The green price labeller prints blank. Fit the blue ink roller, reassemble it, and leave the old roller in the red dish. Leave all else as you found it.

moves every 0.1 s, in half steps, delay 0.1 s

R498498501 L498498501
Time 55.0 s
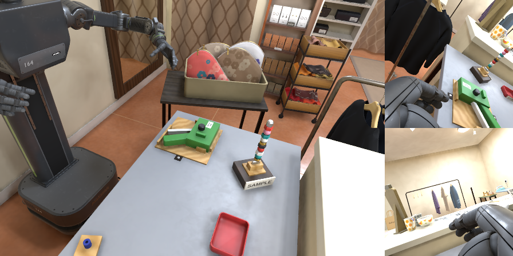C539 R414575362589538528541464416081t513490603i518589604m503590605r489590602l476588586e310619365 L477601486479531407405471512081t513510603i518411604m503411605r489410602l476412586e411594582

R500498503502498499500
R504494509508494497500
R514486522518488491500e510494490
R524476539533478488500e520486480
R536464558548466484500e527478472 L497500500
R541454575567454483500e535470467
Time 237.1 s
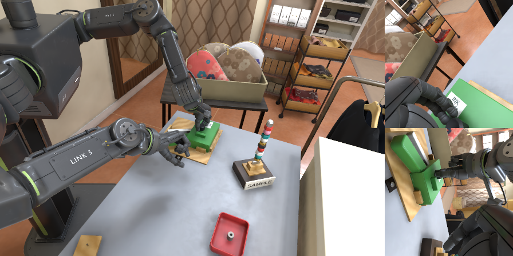C539 R503616360565575486536486592013t512521605i513558606m506536562r492534555l482533550e424571286 L519631417500600500442500419031t513482605i520440605m506439605r492466555l482467550e469552455

Lt500497500i500503500m500502500
L497500502500502500500t500494500i500506500m500505500
L497500502500504500500
L497498502500506500500t499495500i500506500m500505500
L498498501500512500500t499500500i500501500m500505500e502506513
L498498501500520500500m500505500
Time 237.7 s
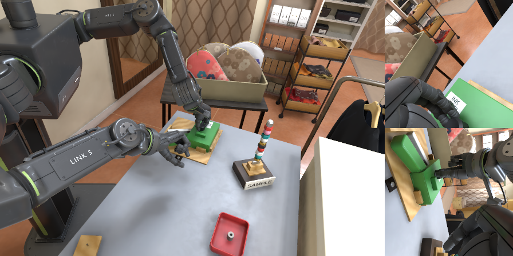C539 R503616360565575486536486592013t512521605i513558606m506536562r492534555l482533550e424571286 L519631417500600500441500419021t513478605i520444606m506444605r492466555l482467550e469552455

L498500501500542500500t500497499i499504499m500501500e504504539
L498498501500564500500t501489497i499507498m499502498
L498498501498592501500t501484495i499510497m499506497r500500497l500500498e500494580
L497498500498614501500t501485496l501500498e498512611
L496498501497628500500e495534631
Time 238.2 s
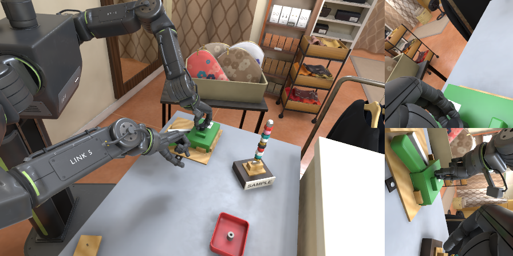C539 R503616360565575486536486592013t512521605i513558606m506536562r492534555l482533550e424571286 L519631417500600501417500444018t513477604i520445606m505447605r492466554l482467549e469551464

L496498501497634500500t502484495i498510497r500500498l501500498
L496498501497636500500t502482495i498511497m500507497r500500498
L496498501499636498500t503481494i498512496m500508497r500500498l500500498e480506577
L497498500497626500500r500500498l500500498
L500498500496614498500r500500498
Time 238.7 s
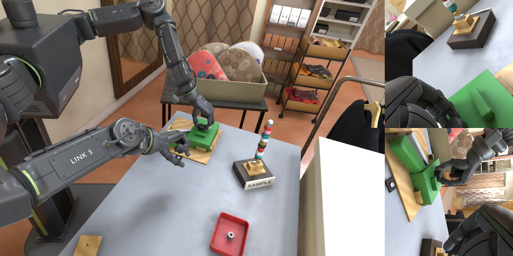C539 R503616360565575486536486592013t512521605i513558606m506536562r492534555l482533550e424571286 L519631417499600501406498534017t512476604i520446606m505447605r492466551l483467546e467556487

L503496500498606497500l500500498
L504496499498606497500e502576523
L502496499498610497500r499499499l500499499
L500498500497620500500
L496498501497628500500
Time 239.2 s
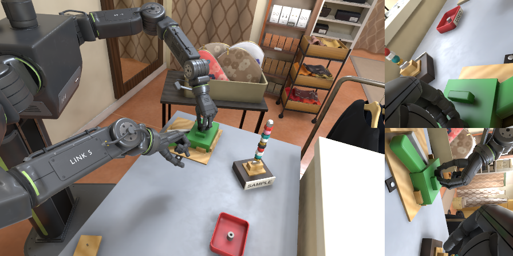C539 R503616360564575486536486592013t512521605i513558606m506536562r492534555l482533550e424571286 L519631417499600502459498591017t513476604i520446605m505448605r492466549l482466544e466565493

L496498501496624501500e524562415
L494498499496610501500t501480493m500506497r500499499l500499499
L494496499496576501500
hold
L496496501499516498500
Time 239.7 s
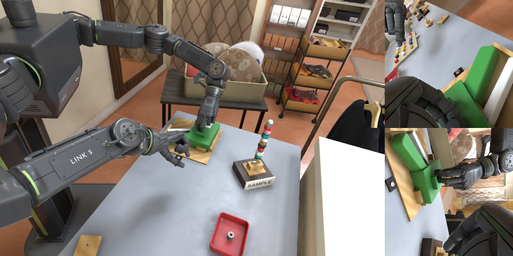C539 R504616360564575486537486592013t512521605i513558606m506536562r492534555l482533550e424570286 L519631416499600500537500593017t512476604i520446605m505448605r492465547l482465543e470578479

hold
hold
L497498502502500499500
L497498502502496499500t501489497i499507498m500504499r500499500
L497498502500490500500t500499500i500501500m500501500r500499500
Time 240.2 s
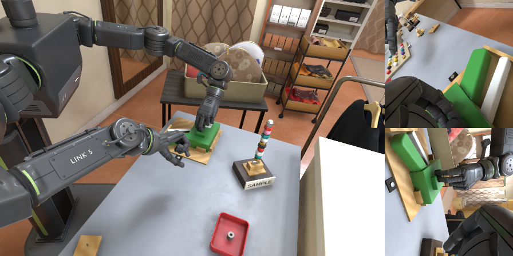C539 R503616360564575486536486592013t512521605i513558606m506536562r492534555l482533550e424570286 L519631416500600500543500590017t512476604i520446605m505448605r492465547l482465543e471578477

L497498502500470500500t500501500i500499500m500499500r500501500
L497498502500440500500t500501500i500498500m500498500r500501500e490486557
L497498502502410499500t500501500i500498500m500498500
L497498502500388500500t501502500i500497500m500497500
L496496501497380500500t501504500i500496500m500495500r500500502l500501501e478428564
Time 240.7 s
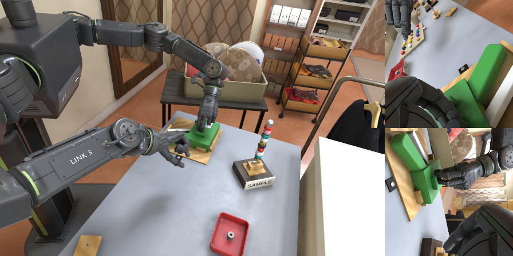C539 R503616360564575486536486592013t512521605i513558606m506536562r492534555l482533550e424570286 L519631416500600501516499599022t511479605i520444606m505445605r492465547l482465543e469576485

L494496499496386498500m500495500r500501503l500502505
L494496502496396498500t501502500r500499504l500501504e490380493
L494498502496402501500r500501505e494396472
L494498502497406502500l500500501e498442477
L496498501498404501500r500501503l500500501
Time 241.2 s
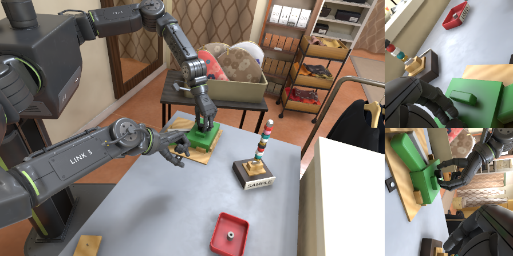C539 R503616360565575486536486592013t512521605i513558606m506536562r492534555l482533550e424571286 L519631417501600502446499584030t512482605i520440606m505440605r492465551l482466547e466557491

L498498501499394498500l500500501
L501496502499380498500r500500502l501501503
L500496500499370496500
L500496500500366497500l500500501e521508414
L500498500500364497500l500500501e518502394
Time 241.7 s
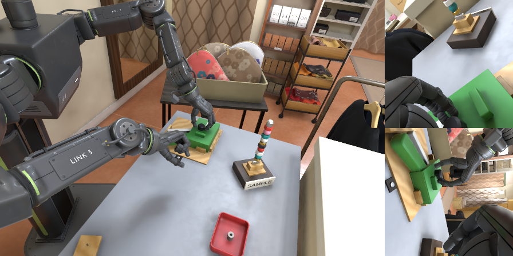C539 R503616360565575486536486592013t512521605i513558606m506536562r492534555l482533550e424571286 L519631417499600500401499515030t513482605i520440606m505439605r492467556l482467550e468555484

L497498500502366499500e510486373
L496498501502376499500e504486375
L496496501503390500500e494484382
L496496501503422500500e493490413
L496496501500456500500
